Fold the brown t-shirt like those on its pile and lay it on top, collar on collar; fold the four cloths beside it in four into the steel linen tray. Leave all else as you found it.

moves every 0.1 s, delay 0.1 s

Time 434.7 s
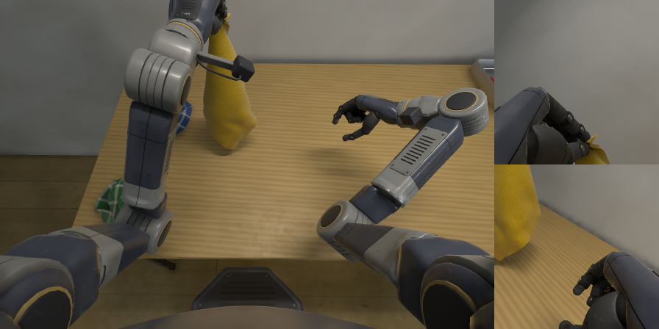C560 R556623347455589497461483591021t515521624i515572625m506543575r490540566l479539560e545621281 L482564368516562577488579440000t515461625i523450626m505450627r487453622l472451609e443620283 E500560

L500499499
hold
hold
hold
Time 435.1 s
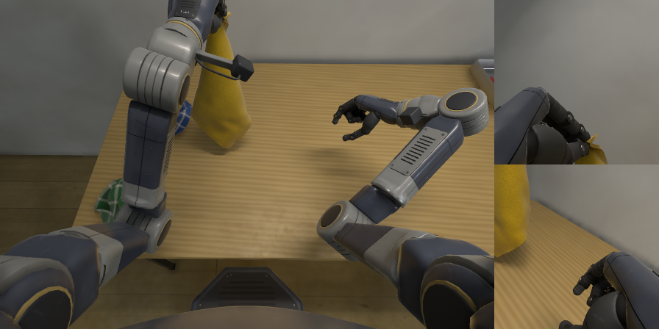C560 R556623347455589497461483591021t515521624i515572625m506543575r490540566l479539560e545621281 L482564368516561577487579440000t515461625i523450626m505450627r487453622l472451609e443620284 E500560

hold
hold
hold
hold
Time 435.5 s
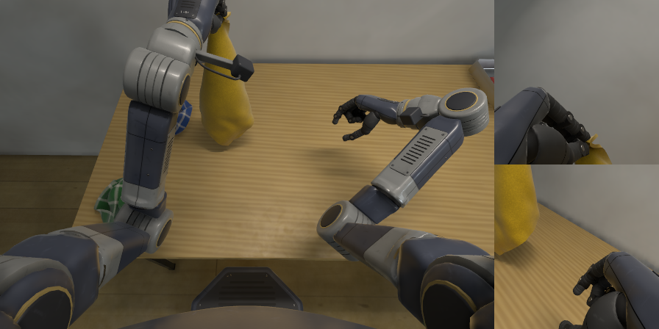C560 R556623347455589497461483591021t515521624i515572625m506543575r490540566l479539560e545621281 L482564368516562577487579440000t515461625i523450626m505450627r487453622l472451609e443620284 E500560

hold
hold
hold
hold
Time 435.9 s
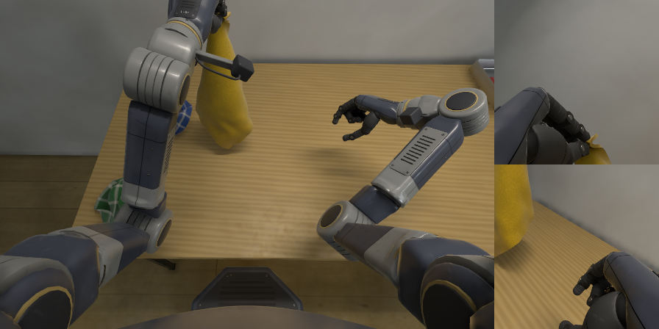C560 R556623347455589497461483591021t515521624i515572625m506543575r490540566l479539560e545621281 L482564368516562577487579440000t515461625i523450626m505450627r487453622l472451609e443620284 E500560

hold
hold
hold
hold
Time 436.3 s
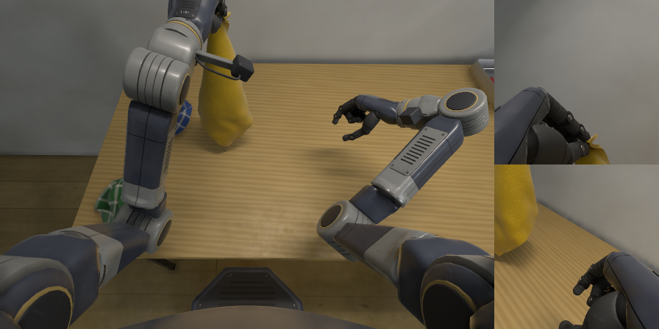C560 R556623347455589497461483591021t515521624i515572625m506543575r490540566l479539560e545621281 L482564368516562577487579440000t515461625i523450626m505450627r487453622l472451609e443620284 E500560

hold
hold
hold
hold
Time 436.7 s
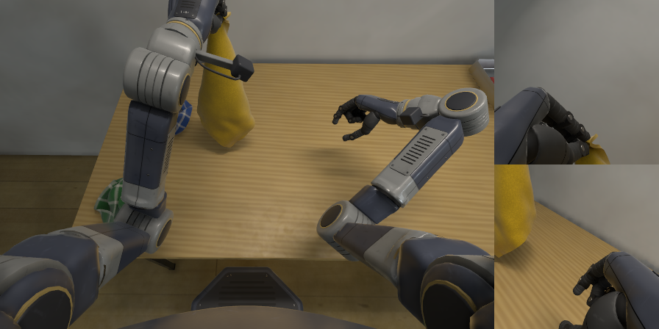C560 R556623347455589497461483591021t515521624i515572625m506543575r490540566l479539560e545621281 L482564368516562577487579440000t515461625i523450626m505450627r487453622l472451609e443620284 E500560

hold
hold
hold
hold
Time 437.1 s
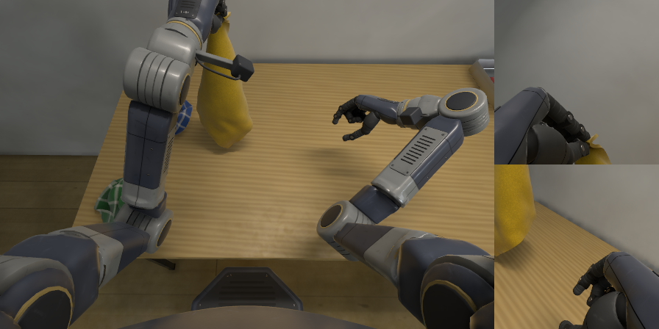C560 R556623347455589497461483591021t515521624i515572625m506543575r490540566l479539560e545621281 L482564368516562577487579440000t515461625i523449626m505450627r487453622l472451609e443620284 E500560

hold
hold
hold
hold
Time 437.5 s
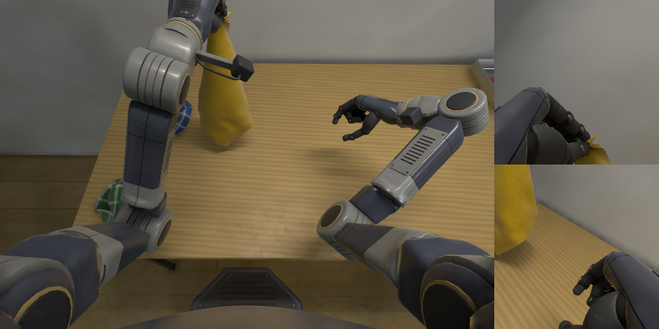C560 R556623347455589497461483591021t515521624i515572625m506543575r490540566l479539560e545621281 L482564368516562577487579440000t515461625i523449626m505450627r487453622l472451609e443620284 E500560

hold
hold
hold
hold
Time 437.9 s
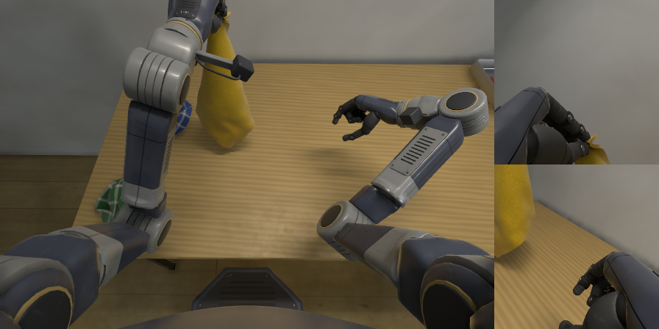C560 R556623347455589497461483591021t515521624i515572625m506543575r490540566l479539560e545621281 L482564368516562577487579440000t515461625i523449626m505450627r487453622l472451609e443620284 E500560

Rt500496501i500505501m500500504r500500501
Rt500486502i500515502m499505521r500498512l501499504
Rt500475501i502522501m498527543r498512541l501501526
Rt501473498i505526498m498552544r497539553l497524546
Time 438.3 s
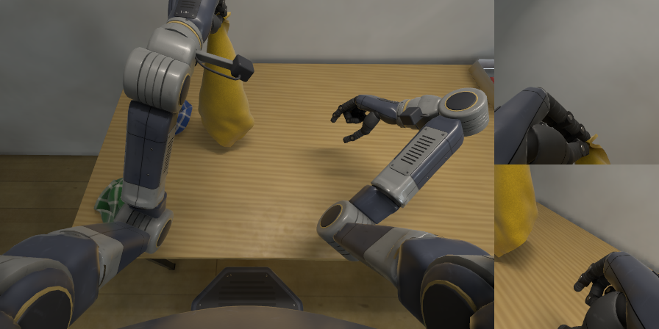C560 R556623347455589497461483591044t515508626i516587627m505548598r490538582l480536568e545621281 L482564368516562577487579440000t515461625i523449626m505450627r487453622l472451609e443620284 E500560

Rt500479497i504516498m499552528r496565541l492560539
Ri504510498m500537509r499549517l492562516
Ri502504499m500518500r501525501l496541496
Rr501512498l500512495
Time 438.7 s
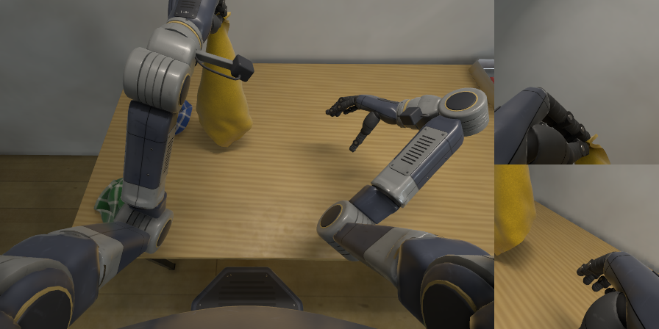C560 R556623347455589497461483591096t515488623i521604625m504602626r487598623l472598606e545621281 L482564368516562577487579440000t515461625i523449626m505450627r487453622l472451609e443620284 E500560

Rt500504501i500496501m500497499r500501498l501494502
R499500499500501502500t500512502i500488501m500488500r500492499l501490504 L499499498500502500500
R499500500499503504500t500516501i500487501m500488500r500490499 L500499498500505500500
R499501500499505505500t500513500i500489499m500488500r500489500l500492502 L500499498500509500500
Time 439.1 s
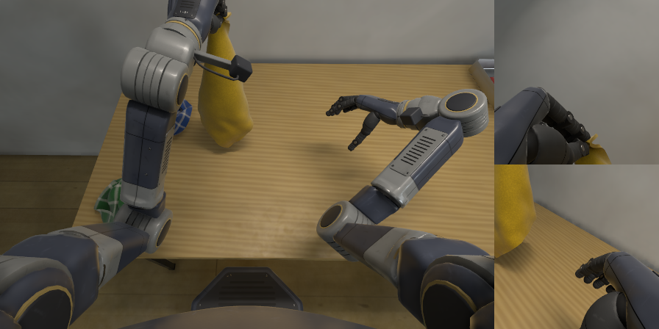C560 R556624347452588497463483591081t515498625i521594626m504595625r488595622l473591608e544621280 L482564368519562576485579440000t515461625i523449626m505450627r487453622l472451609e442620284 E500560

R499501501499506507500t500510500i500490500m500488500r500488500l500486501 L500499498500511500500
R499501501499507509500t500512500i500489500m500488500r500488500l500487501 L500498497499513501500
R499502501498507509500t500513500i500488500m500488500r500488500l500496500 L501498497499515501500
R498502501498508510500t500511500i500490500m500495500r500495500l500498500 L501498497500515500500
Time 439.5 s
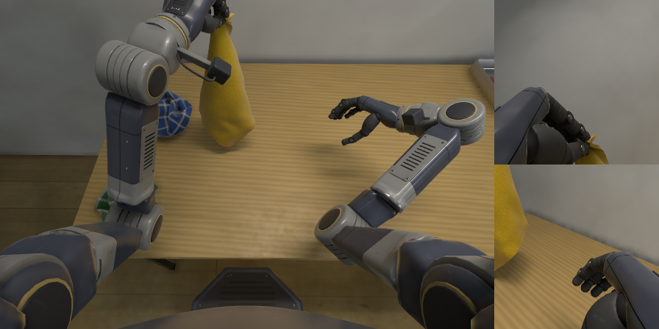C560 R555624348442581501475481595052t515513625i521581626m504580625r488581622l473578609e543622278 L483563368532563571473578443000t515461625i522450626m505451627r487453622l472451609e437619285 E500560

R499502501498508510500t500503500i500495500m500495500r500495500 L501498497500515500500
R499502501498508510500t500502500i500497500m500496500r500497500 L502498498499516501500
R498502501498508510500t500502500i500498500m500498500r500497500 L502498498499516501500
R499502501498508509500t501512498i500493499m500497499 L501498497499515500500
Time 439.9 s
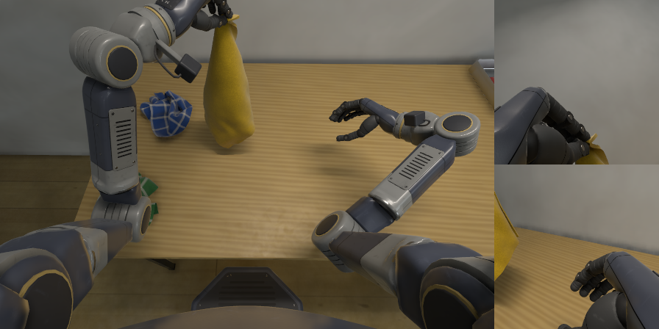C560 R554625350430572506490481598042t515518625i521575625m504575625r488576622l473577609e541624275 L484563367547564561460577450000t515461625i522450626m505451626r487453622l472451609e432616288 E500560

R499502501499508509500t500503500i500498500m500499500 L501498497500515500500
R499502501499508510500t500499500i500501500 L502498498500515500500
R498503501498508510500 L502498498499515500500
R498502501498508510500t500497500 L502499498499515501500
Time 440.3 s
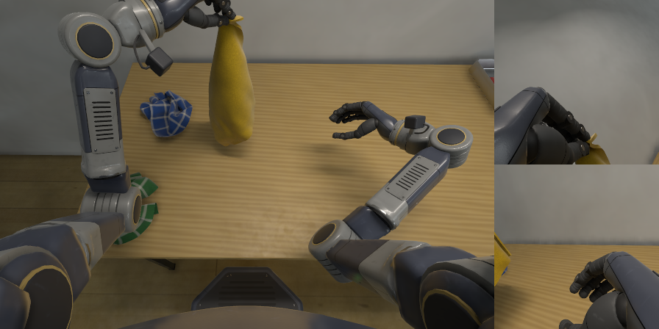C560 R553626351422561513504484599038t515521624i521573625m504574625r488575622l473577609e540625271 L486562366559564549450576460000t515461625i522450626m505451626r487453622l472451609e428613291 E500560

R498502501498508510500 L502499498499516501500
R499502501498508510500t500499500 L502498498499516500500
R499503500499507509500 L502498498499515500500
R498503500499507509500 L503498498500515501500
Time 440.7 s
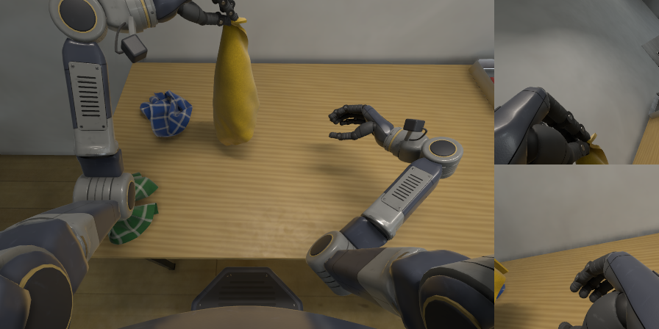C560 R553627352416550521517488598039t515520624i521574625m504574625r488575622l473577609e538627265 L487562365568566533441576472000t515461625i522450626m505451626r487453622l472451609e426608296 E500560

R498502501498508510500 L503498497500515501500
R498502501498508509500 L502498498499514500500
R499502500499507508500 L502498498499512500500
R499501500499505506500 L502498498500509501500
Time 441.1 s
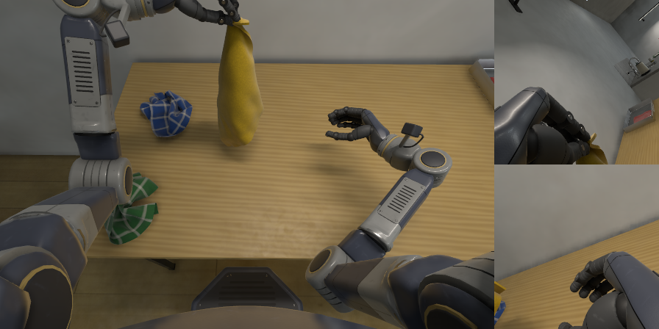C560 R552627353413538530530493595039t515519624i521574625m504574625r488575622l473577609e538629258 L488562364573566518436575484000t515461625i522450626m505451626r487453622l472451609e426603301 E500560

R499500499499503505500 L501499499500506501500
R499500499 L501499499500504500500
hold
hold
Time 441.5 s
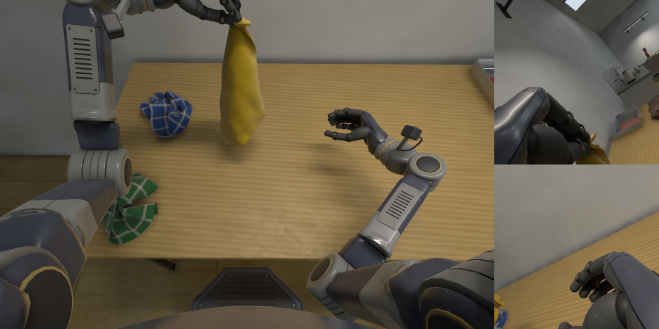C560 R551628353412535532532496595039t515519624i521574625m504574625r488575622l473577609e538629256 L489561364573567513434575488000t515461625i522450626m505451626r487453622l472451609e427601303 E500560

hold
hold
hold
hold
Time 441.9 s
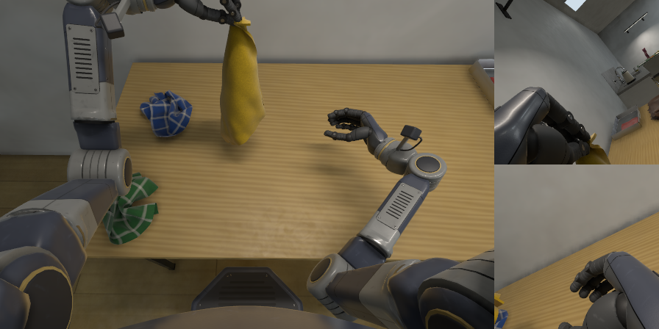C560 R551628353412535532532496595039t515519624i521574625m504574625r488575622l473577609e538629256 L489561364573567513434575488000t515461625i522450626m505451626r487453622l472451609e427601303 E500560

hold
hold
hold
hold
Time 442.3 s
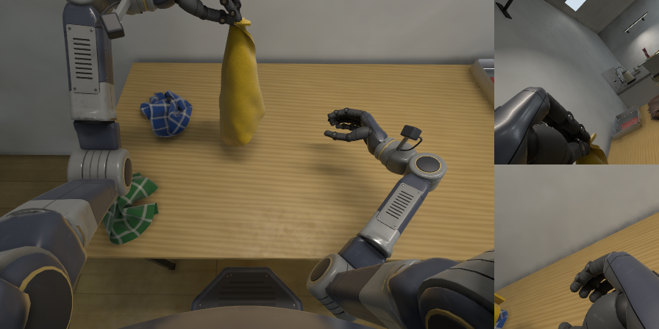C560 R551628353412535532532496595039t515519624i521574625m504574625r488575622l473577609e538629256 L489561364573567513434575488000t515461625i522450626m505451626r487453622l472451609e427601303 E500560

hold
hold
hold
hold
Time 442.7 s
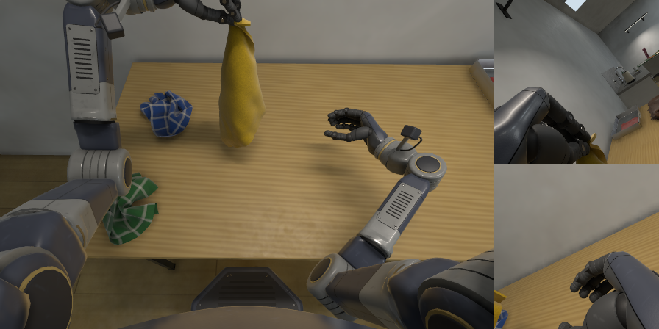C560 R551628353412535532532496595039t515519624i521574625m504574625r488575622l473577609e538629256 L489561364573567513434575488000t515461625i522450626m505451626r487453622l472451609e427601303 E500560

hold
hold
hold
hold
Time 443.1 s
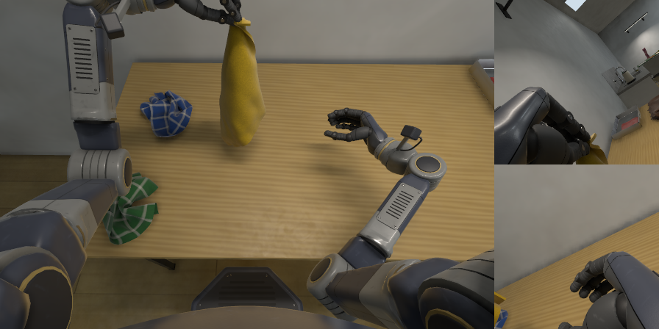C560 R551628353412535532532496595039t515519624i521574625m504574625r488575622l473577609e538629256 L489561364573567513434575488000t515461625i522450626m505451626r487453622l472451609e427601303 E500560

hold
hold
hold
hold
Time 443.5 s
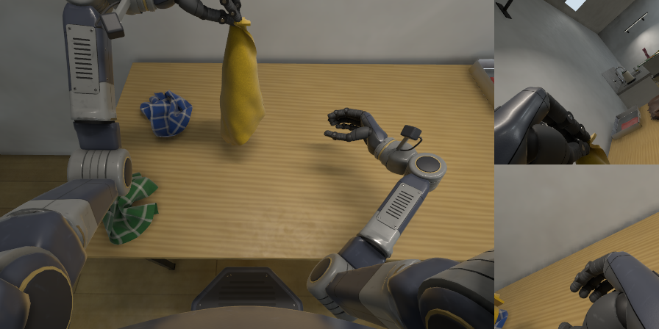C560 R551628353412535532532496595039t515519624i521574625m504574625r488575622l473577609e538629256 L489561364573567513434575488000t515461625i522450626m505451626r487453622l472451609e427601303 E500560

hold
hold
hold
hold
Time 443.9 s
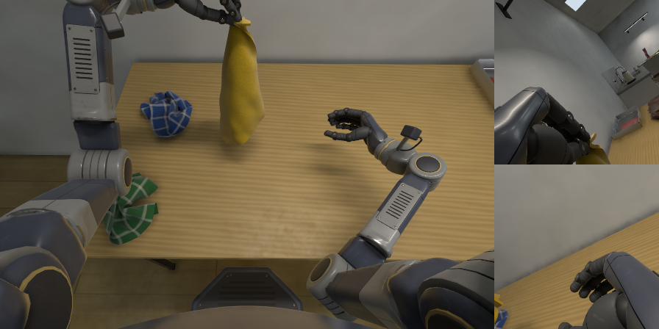C560 R551628353412535532532496595039t515519624i521574625m504574625r488575622l473577609e538629256 L489561364573567513434575488000t515461625i522450626m505451626r487453622l472451609e427601303 E500560

hold
hold
hold
hold
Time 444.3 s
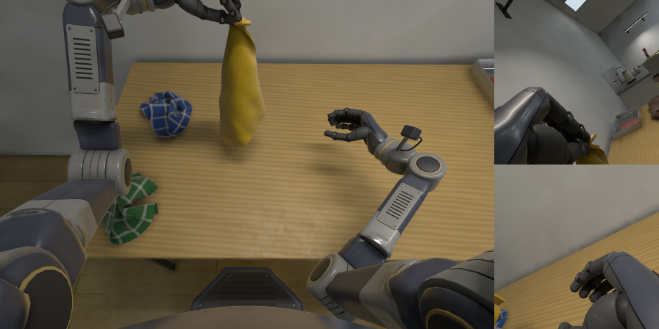C560 R551628353412535532532496595039t515519624i521574625m504574625r488575622l473577609e538629256 L489561364573567513434575488000t515461625i522450626m505451626r487453622l472451609e427601303 E500560

hold
hold
hold
hold
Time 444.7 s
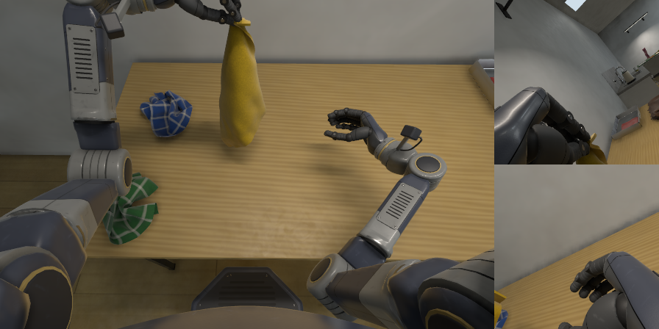C560 R551628353412535532532496595039t515519624i521574625m504574625r488575622l473577609e538629256 L489561364573567513434575488000t515461625i522450626m505451626r487453622l472451609e427601303 E500560

hold
hold
hold
hold
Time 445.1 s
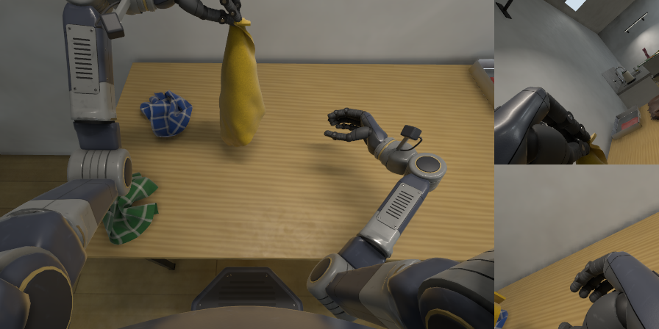C560 R551628353412535532532496595039t515519624i521574625m504574625r488575622l473577609e538629256 L489561364573567513434575488000t515461625i522450626m505451626r487453622l472451609e427601303 E500560

hold
hold
hold
hold
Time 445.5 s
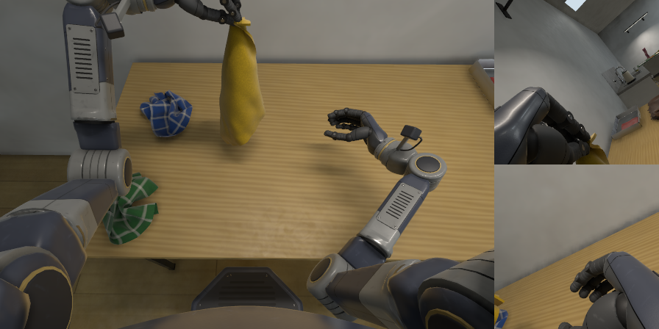C560 R551628353412535532532496595039t515519624i521574625m504574625r488575622l473577609e538629256 L489561364573567513434575488000t515461625i522450626m505451626r487453622l472451609e427601303 E500560

hold
hold
hold
hold
R495498503t500503500i500498500m500499500r500496500l500496500
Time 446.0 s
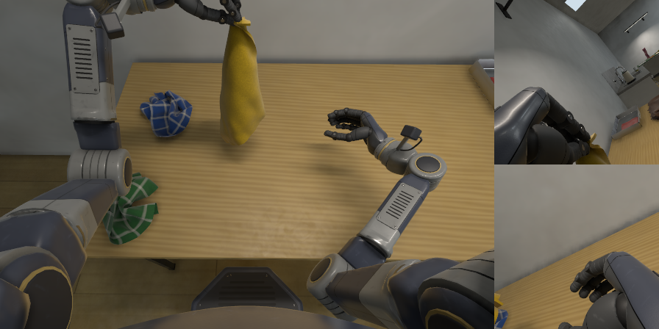C560 R551628353412535532532496595039t515519624i521574625m504574625r488575622l473577609e538629256 L489561364573567513434575488000t515461625i522450626m505451626r487453622l472451609e427601303 E500560

R490497507501499501500t501515497i500493499m500496499e494498508
R484496511501498501500t500504500i500498500m500499500
R478495515500497502500t501515497i500492499m500495499
R475494519500496502500t500495502i500501501m500499501
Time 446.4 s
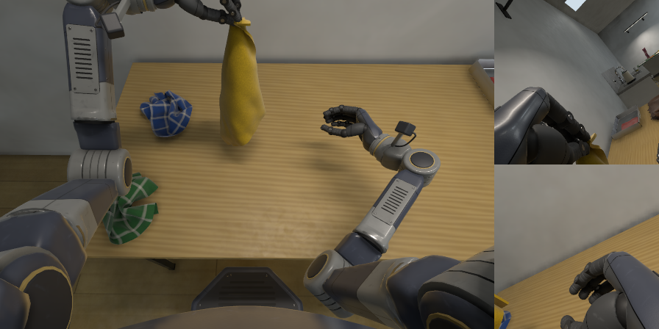C560 R546626357411534530530495595028t515528623i521570625m504572625r488571622l473574609e536628259 L489561364573567513434575488000t515461625i522450626m505451626r487453622l472451609e427601303 E500560

R473493521501496502500t500495501
R473493521501496502500
R472493520501496502500
R475493519501496502500
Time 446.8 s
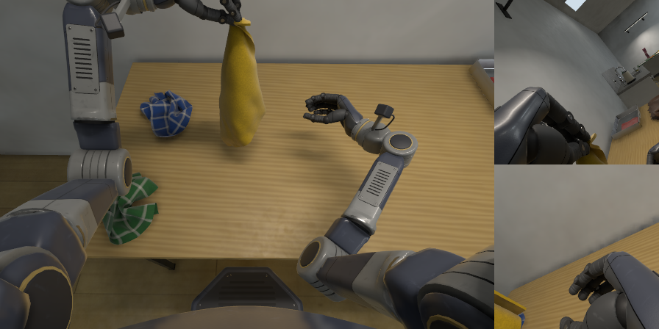C560 R535624366408530524524496597031t515524624i521570626m504571626r488571622l473573609e532626266 L489561364573567513434575488000t515461625i522450626m505451626r487453622l472451609e427601303 E500560

R478495516501497501500
R483496512501498501500
R487496508500499501500
R493497504
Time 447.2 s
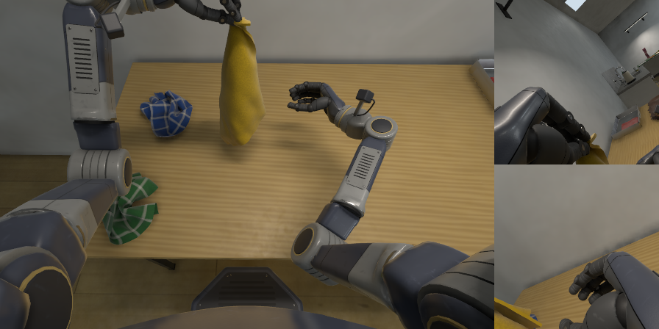C560 R526622373406528521520495598032t515524624i521570626m504571626r488571622l473573609e530623271 L489561364573567513434575488000t515461625i522450626m505451626r487453622l472451609e427601303 E500560

hold
hold
hold
R497498497t500503499i500497499m500498499r500496500l500495500
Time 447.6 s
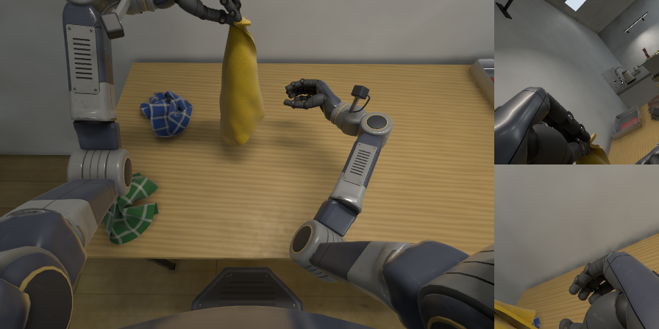C560 R525621374406528521520495598032t515524624i521570626m504571626r488571622l473573609e530623271 L489561364573567513434575488000t515461625i522450626m505451626r487453622l472451609e427601303 E500560

R493496495t501513497i500492498m500496498
R489496494t500503500i500497500m500499500
R485495493t501512497i500494498m500497499l500499500
R482496494t499496502i500502501m500499501
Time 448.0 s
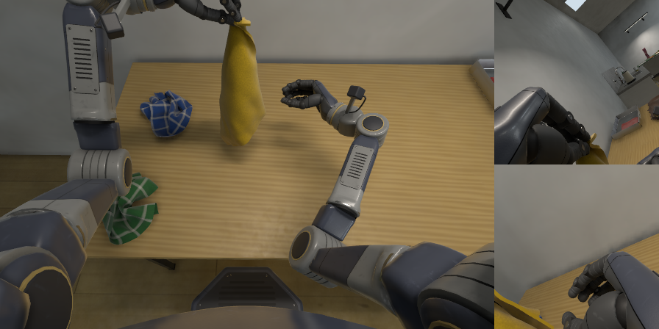C560 R520620372406528521520495598020t516531623i521565625m504568625r488567622l472569609e529625267 L489561364573567513434575488000t515461625i522450626m505451626r487453622l472451609e427601303 E500560

R481498496t500504499i500497499m500498499
R482501499t499493502i500503501m500500501
R484502500
R488503501m500500501
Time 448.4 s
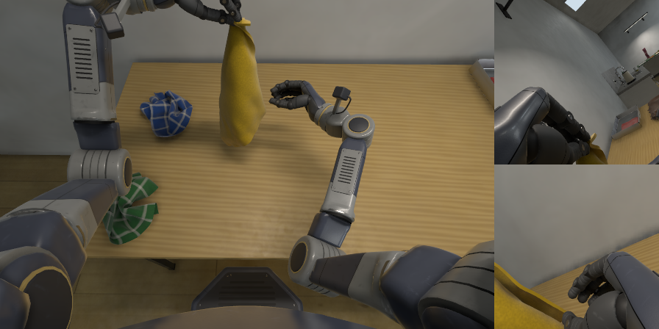C560 R512620372406528521520495598022t515529624i521565625m504567625r488567622l472569609e529625264 L489561364573567513434575488000t515461625i522450626m505451626r487453622l472451609e427601303 E500560

R492503501
R496501500
hold
R500499499
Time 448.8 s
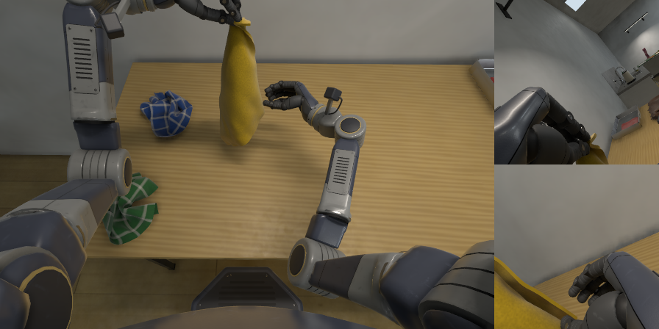C560 R510621372406528521520495598024t515527624i521566625m504566625r488567622l472569609e528625264 L489561364573567513434575488000t515461625i522450626m505451626r487453622l472451609e427601303 E500560

hold
hold
hold
hold
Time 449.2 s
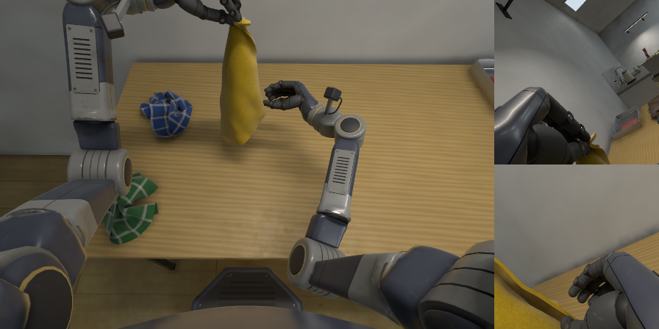C560 R510621372406528521520495598024t515527624i521566625m504566625r488567622l472569609e528625264 L489561364573567513434575488000t515461625i522450626m505451626r487453622l472451609e427601303 E500560

hold
hold
hold
hold
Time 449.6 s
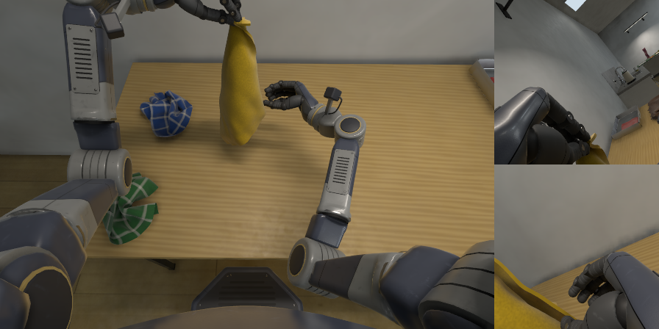C560 R510621372406528521520495598024t515527624i521566625m504566625r488567622l472569609e528625264 L489561364573567513434575488000t515461625i522450626m505451626r487453622l472451609e427601303 E500560

hold
hold
hold
hold
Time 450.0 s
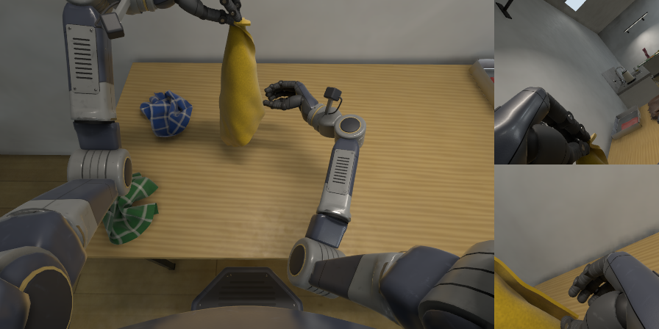C560 R510621372406528521520495598024t515527624i521566625m504566625r488567622l472569609e528625264 L489561364573567513434575488000t515461625i522450626m505451626r487453622l472451609e427601303 E500560

hold
hold
hold
hold
hold
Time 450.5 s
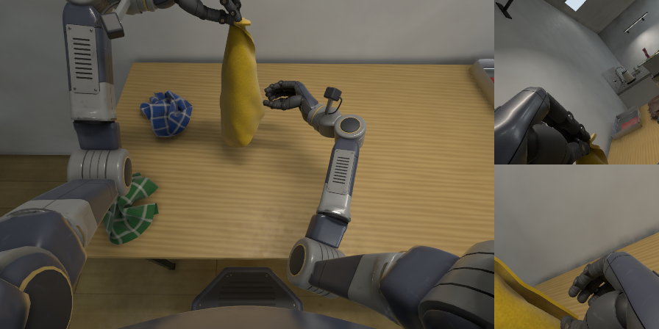C560 R510621372406528521520495598024t515527624i521566625m504566625r488567622l472569609e528625264 L489561364573567513434575488000t515461625i522450626m505451626r487453622l472451609e427601303 E500560

hold
hold
hold
hold
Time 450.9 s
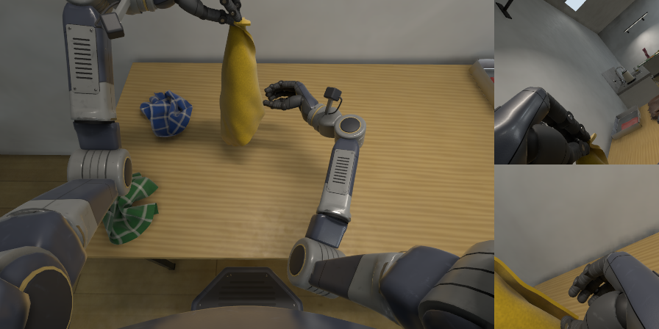C560 R510621372406528521520495598024t515527624i521566625m504566625r488567622l472569609e528625264 L489561364573567513434575488000t515461625i522450626m505451626r487453622l472451609e427601303 E500560

hold
hold
hold
hold
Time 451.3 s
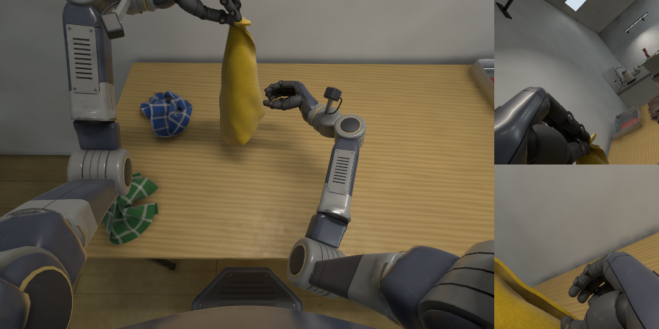C560 R510621372406528521520495598024t515527624i521566625m504566625r488567622l472569609e528625264 L489561364573567513434575488000t515461625i522450626m505451626r487453622l472451609e427601303 E500560

hold
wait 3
R498500500
R496501500
R493502501e494497503
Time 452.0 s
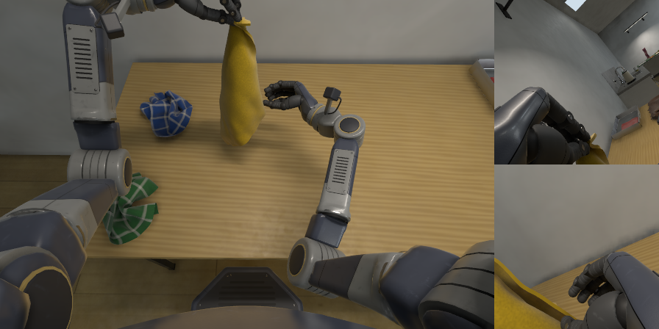C560 R509621373406528521520495598024t515527624i521566625m504566625r488567622l472569609e528625264 L489561364573567513434575488000t515461625i522450626m505451626r487453622l472451609e427601303 E500560

R492503502
R491502502
R491502501
R493502501
